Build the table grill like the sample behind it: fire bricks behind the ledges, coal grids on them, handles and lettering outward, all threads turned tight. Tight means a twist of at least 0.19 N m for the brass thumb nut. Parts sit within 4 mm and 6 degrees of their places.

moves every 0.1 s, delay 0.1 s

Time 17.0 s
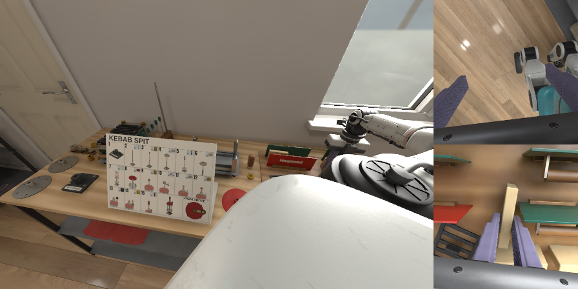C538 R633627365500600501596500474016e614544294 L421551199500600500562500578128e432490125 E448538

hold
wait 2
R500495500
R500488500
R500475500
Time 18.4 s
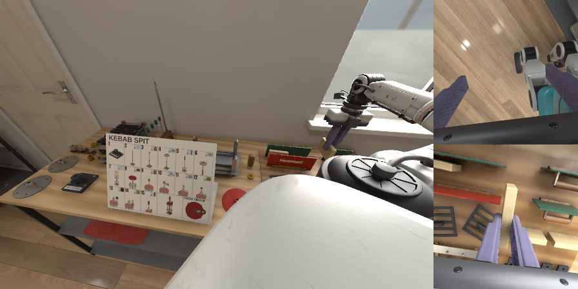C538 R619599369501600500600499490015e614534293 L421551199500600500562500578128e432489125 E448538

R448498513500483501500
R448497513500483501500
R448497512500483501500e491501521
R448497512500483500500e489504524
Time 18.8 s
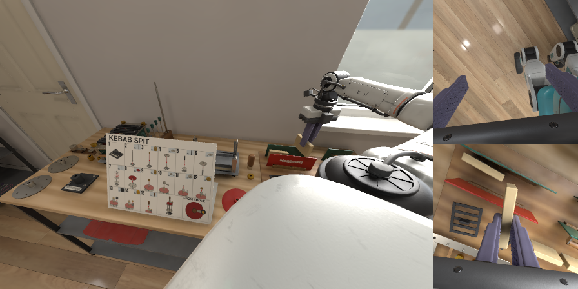C538 R596598374500600500599500517015e611532300 L421551199500600500562500578128e432489125 E448538

R448496513500483500500e487504525
R448497513500483501500e485504526
R449497512500483501500
R449496513500483500500
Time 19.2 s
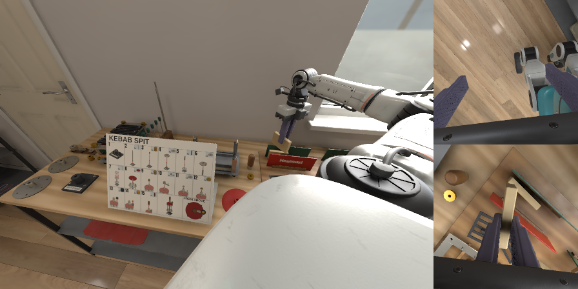C538 R573597380500600500591500542015e606534311 L421551199500600500562500578128e432490125 E448538

R449497513500483500500
R448497513501483501500
R448497512501483501500
R448497512500483500500
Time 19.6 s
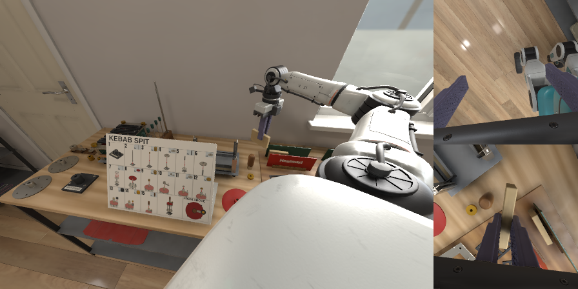C538 R550596386500600500577500564015e596535324 L421551199500600500562500578128e432490124 E448538

R449497513500483500500
R448497513500483500500
R448497513501483501500
R448497512501483501500
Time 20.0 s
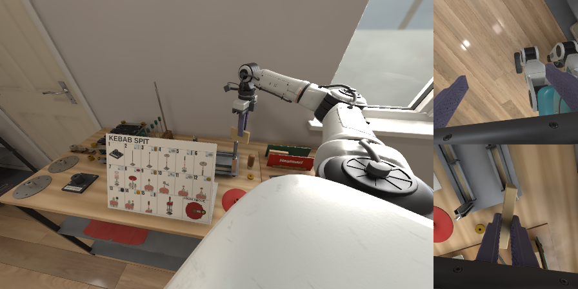C538 R524595392500600499555500584015e575539339 L421551199500600500562500578128e432490125 E448538

R449497512501483500500e455501519
R448497513500483500500e452498516
R449497513501484500500
R452499512501485500500
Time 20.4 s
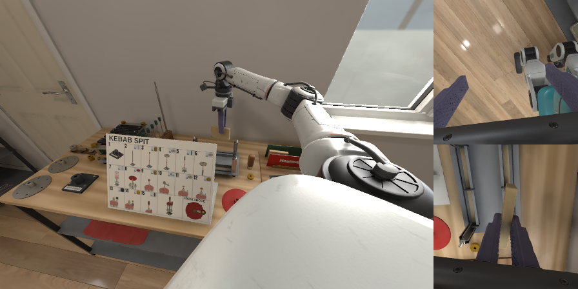C538 R504594398500600499534501594015e559539345 L421551199500600500562500578128e432489125 E448538

R458502510501486500500
R472505507501490501500
R486507504501495501500
R495505502
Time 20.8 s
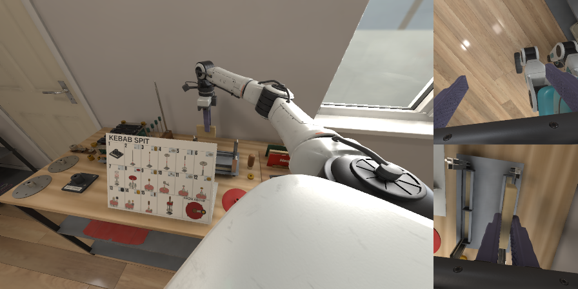C538 R488596402500600500516500599015e540539347 L421551199500600500562500578128e432489125 E448538

R499502500500500500500
hold
hold
R500504500
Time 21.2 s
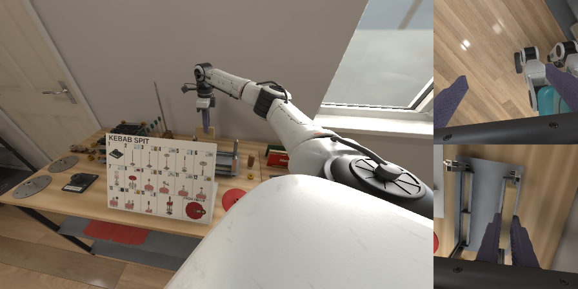C538 R488596402500600500516500599015e539539347 L421551199500600500562500578128e432489125 E448538

R500511501
R499520501
R499527500
R500530500
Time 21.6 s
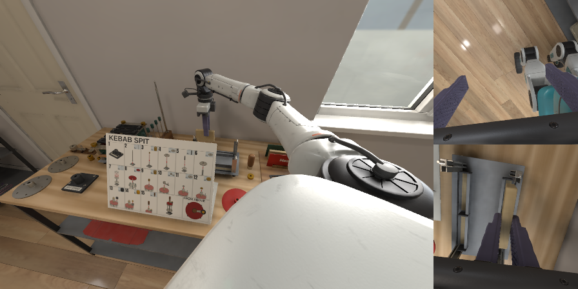C538 R488603402500600500516500599015e539541347 L421551199500600500562500578128e432490125 E448538

R500529500
R500522500
R500515499
R500507500
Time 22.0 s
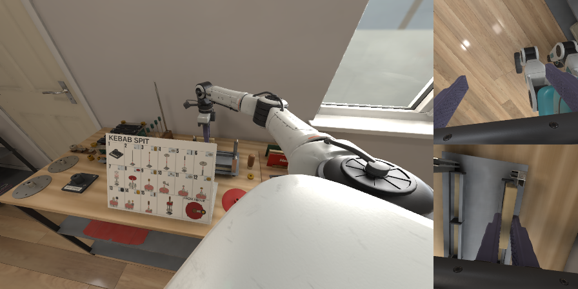C538 R488614402500600500516500599015e539546347 L421551199500600500562500578128e432490124 E448538

hold
hold
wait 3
R500500500501500501500
R499502499
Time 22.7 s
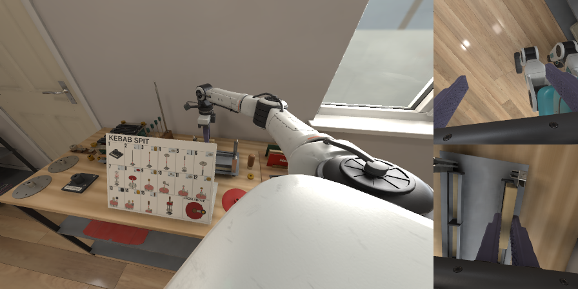C538 R488616402500600500516500599015e539546347 L421551199500600500562500578128e432490125 E448538

R500504499
R500504500
R500505500
R500505500
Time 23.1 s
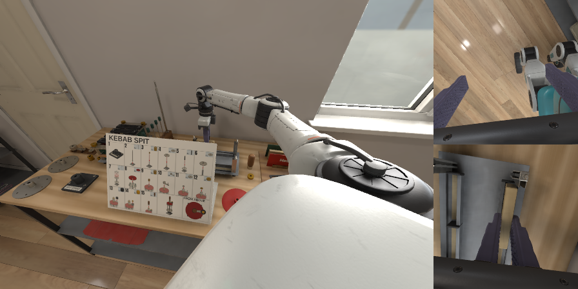C538 R488618402499600501516499599015e540547347 L421551199500600500562500578128e432490125 E448538

R500504500
R500504500
R500505500
R500505500
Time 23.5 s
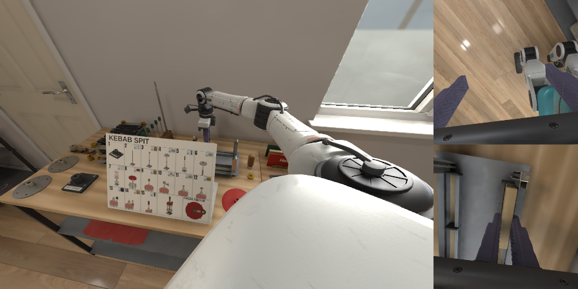C538 R488620402499600501516499599015e540548347 L421551199500600500562500578128e432490125 E448538

R500504500
R500504500
R500504500
R500504500
